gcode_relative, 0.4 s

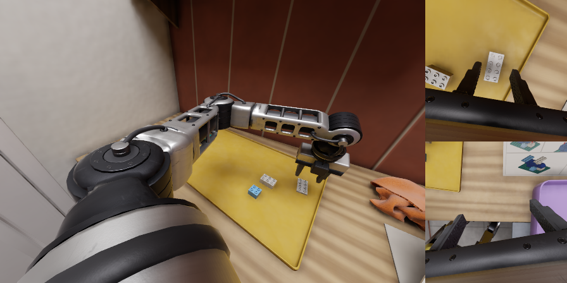R 328 -91 247, 27 22 -94, 64 -77 0, 110. L 515 227 63, 24 15 -96, 54 -84 0, 50. Base. Head 62 34. Camera 82 78 419, 39 74 -56, 88 -47 0

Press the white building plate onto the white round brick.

T2 G91 G1 X-2.0 Y-0.8 Z-10.5
